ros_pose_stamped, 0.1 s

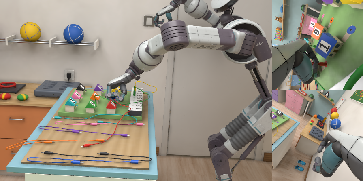R 520 -457 402, 0 1 -100, 100 0 0, 8, tips 24 38 133, 27 78 136, 8 54 93. L 731 308 69, -3 60 -80, -100 -7 -1, 0, tips 22 -51 131, 28 -66 134, 9 -54 83. Base. Camera 457 2133 688, 8 -96 -28, -99 -10 5
right_pose: {position: {x: 0.5202, y: -0.4567, z: 0.4016}, orientation: {x: -0.707, y: -0.707, z: 0.000, w: 0.003}}
right_gripper: {position: 0.0079}
right_thumb: {thumb_x: 0.0244, thumb_y: 0.0380, thumb_z: 0.1333}
right_index: {index_x: 0.0265, index_y: 0.0784, index_z: 0.1356}
right_middle: {middle_x: 0.0085, middle_y: 0.0542, middle_z: 0.0928}
left_pose: {position: {x: 0.7311, y: 0.3079, z: 0.0690}, orientation: {x: -0.694, y: 0.646, z: 0.227, w: 0.221}}
left_gripper: {position: 0.0000}
left_thumb: {thumb_x: 0.0219, thumb_y: -0.0508, thumb_z: 0.1306}
left_index: {index_x: 0.0277, index_y: -0.0662, index_z: 0.1345}
left_middle: {middle_x: 0.0090, middle_y: -0.0537, middle_z: 0.0833}
base: {forward: 0.0000, left: 0.0000, turn_left: 0.000}

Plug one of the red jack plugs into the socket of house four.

right_pose: {position: {x: 0.5227, y: -0.4567, z: 0.4013}, orientation: {x: -0.707, y: -0.707, z: 0.000, w: 0.004}}
right_gripper: {position: 0.0078}
right_thumb: {thumb_x: 0.0244, thumb_y: 0.0387, thumb_z: 0.1326}
right_index: {index_x: 0.0266, index_y: 0.0783, index_z: 0.1356}
right_middle: {middle_x: 0.0084, middle_y: 0.0543, middle_z: 0.0921}
left_pose: {position: {x: 0.7282, y: 0.3074, z: 0.0550}, orientation: {x: -0.690, y: 0.649, z: 0.233, w: 0.220}}
left_thumb: {thumb_x: 0.0263, thumb_y: -0.0615, thumb_z: 0.1257}
left_index: {index_x: 0.0306, index_y: -0.0518, index_z: 0.1271}
left_middle: {middle_x: 0.0090, middle_y: -0.0542, middle_z: 0.0804}
base: {forward: -0.0001, left: -0.0002, turn_left: -0.001}
